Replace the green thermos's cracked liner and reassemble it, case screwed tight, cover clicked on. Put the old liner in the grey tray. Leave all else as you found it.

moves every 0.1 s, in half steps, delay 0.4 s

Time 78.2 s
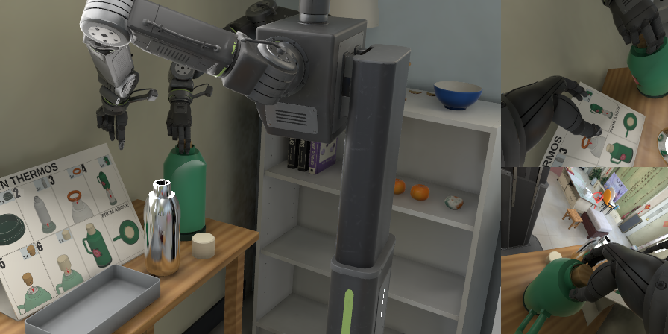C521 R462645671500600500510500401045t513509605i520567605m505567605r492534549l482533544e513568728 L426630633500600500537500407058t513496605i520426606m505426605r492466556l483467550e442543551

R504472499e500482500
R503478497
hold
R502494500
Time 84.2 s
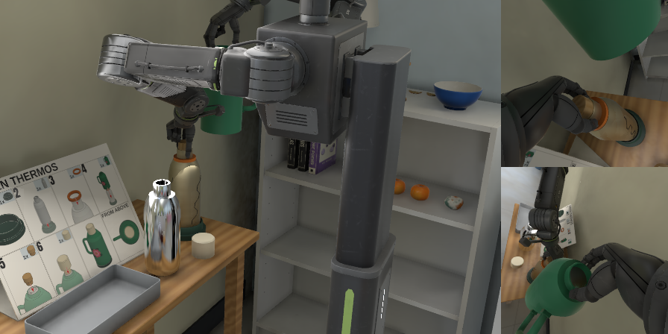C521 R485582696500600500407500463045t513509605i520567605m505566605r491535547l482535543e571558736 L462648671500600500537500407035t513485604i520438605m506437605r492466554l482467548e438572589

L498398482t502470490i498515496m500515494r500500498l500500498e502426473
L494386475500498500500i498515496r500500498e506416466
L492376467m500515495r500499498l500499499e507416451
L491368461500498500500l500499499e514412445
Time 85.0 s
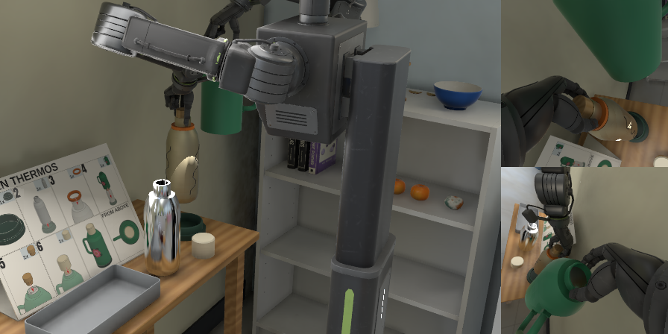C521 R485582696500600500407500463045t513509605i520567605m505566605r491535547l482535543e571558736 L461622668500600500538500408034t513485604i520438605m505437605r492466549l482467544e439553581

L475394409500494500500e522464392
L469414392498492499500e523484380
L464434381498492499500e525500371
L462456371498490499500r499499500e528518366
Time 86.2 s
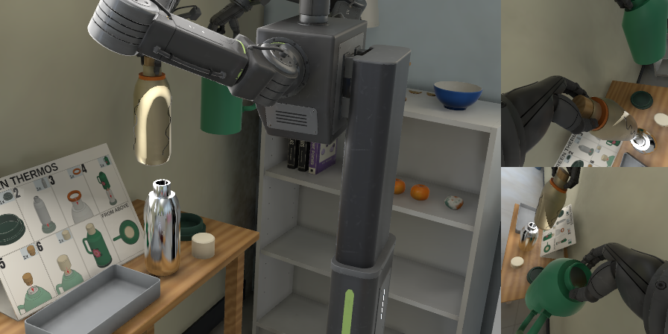C521 R485582696500600499407500463045t513509605i520567605m505566605r491535547l482535543e571559736 L447582622500600501549501413034t513485604i520438605m505437605r491464547l482465542e452543526

L466562383498490500500
L470582398498492500500
R504498499 L476600415498494500500
L483616436498494500500
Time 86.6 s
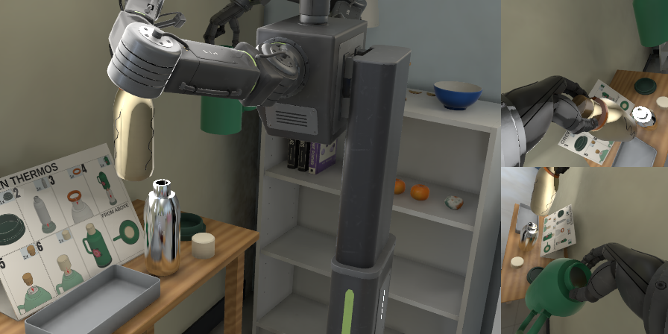C521 R485582696500600500407500463045t513509605i520567605m505566605r491535547l482535543e571559736 L440584600500600501554500416034t513485604i520438605m505437605r491464547l482465542e464557507

L490626455
L496632472e536528487
L498634484e519518494
L502624491e506510499
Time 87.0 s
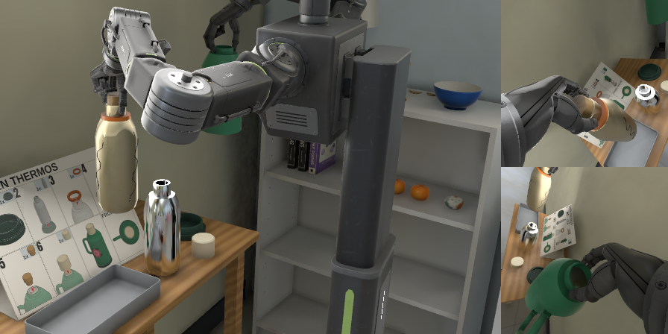C521 R485582696500600500407500463045t513509605i520567605m505566605r491535547l482535543e571558736 L435594583500600501558500418034t513485604i520438605m505437605r491464547l482465542e478571496

L503606497e493502504
L504576499
L504542499
hold
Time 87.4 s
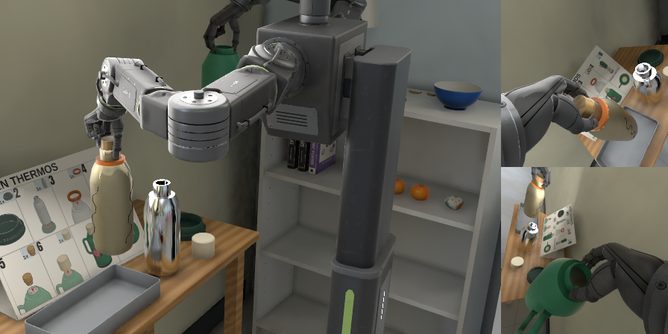C521 R485582696500600500407500463045t513509605i520567605m505566605r491535547l482535543e571559736 L433616576500600500560500420034t513485604i520438605m505437605r491464547l482465542e485576493

hold
hold
L504498499
L502500500
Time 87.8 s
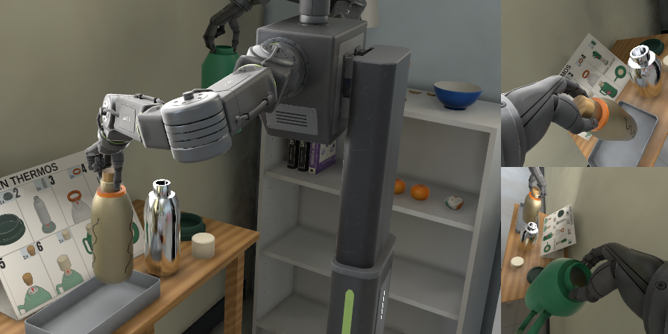C521 R485582696500600500407500463045t513509605i520567605m505566605r491535547l482535543e571559736 L432634575500600500560500420034t513485604i520438605m505437605r491464547l482465542e484576494

L502512501
L502526501
L504538501
L504540501
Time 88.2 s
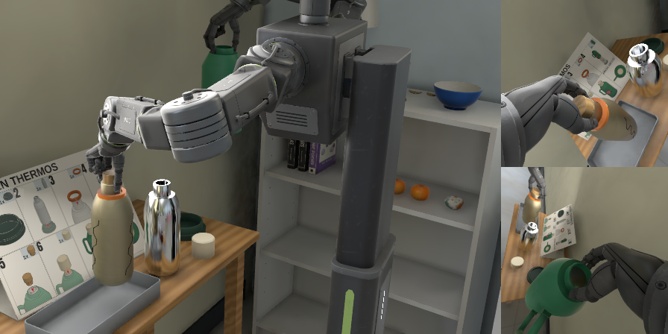C521 R485582696500600500407500463045t513509605i520567605m505566605r491535547l482535543e571559736 L433634575500600500560500420034t513485604i520438605m505437605r491464547l482465542e484576494

L504542499
L502540500
L502540500
L502540500t501477494i499512497m500512496
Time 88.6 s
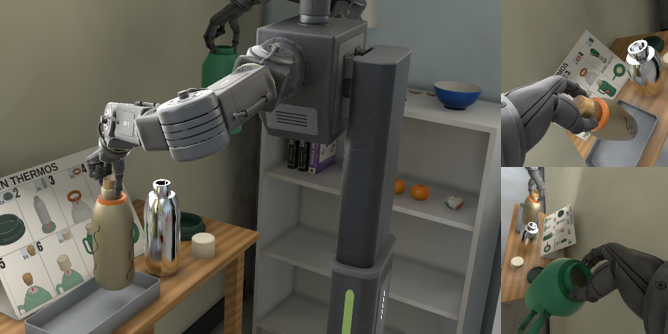C521 R485582696500600500407500463045t513509605i520567605m505566605r491535547l482535543e571559736 L433639576500600500560500420034t513485604i520438605m505437605r491464547l482465542e483576494

L504528499500498500500t500492499i500504499m500504499
Lt500501500i500499500m500499500
Lt500501500i500499500m500499500
Lt500501500i500498500m500498500
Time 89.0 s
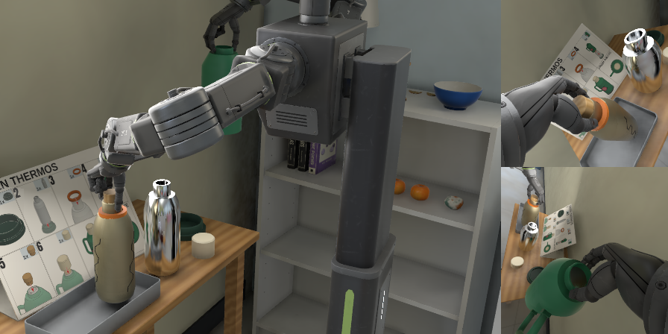C521 R485582696500600500407500463045t513509605i520567605m505566605r491535547l482535543e571559736 L433646576500600500560500420034t513485604i520438605m505437605r491464547l482465542e480575496

L502500500t501502500i500498500m500498500
Lt501506500i500494500m500495500r500501501l500500501
Lt500510500i500490500m500490500r500501504l500501503
Lt500508500r500501503l501502505
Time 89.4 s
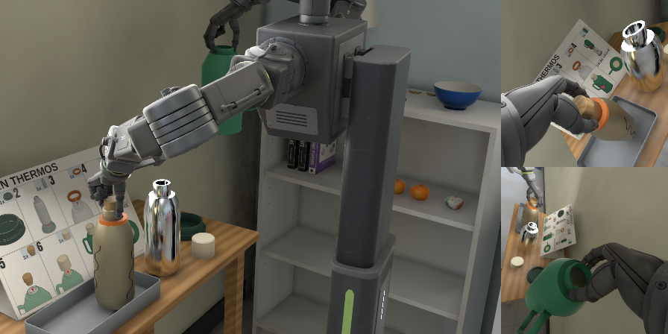C521 R485582696500600500407500463045t513509605i520567605m505566605r491535547l482535543e571559736 L433650576500600500560500420038t513487604i520436605m505436605r491464547l482465542e478575496

Lt500504500m500496500r500501506l500501503
Lt500501500
L504498501l500500501
Lr500500502
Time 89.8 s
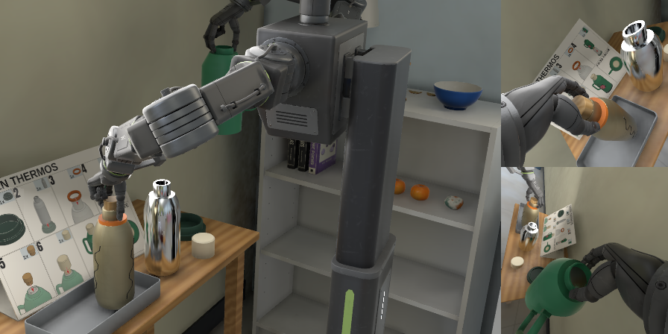C521 R485582696500600500407500463045t513509605i520567605m505566605r491535547l482535543e571558736 L433650576500600500560500420046t513491605i520432605m505432605r491465548l481465543e478575497

Lt500499500l501500501
Rt502541486i497477495m500478492r500501500 Ll501500501
Lr500500501l500500501
Ll500500501
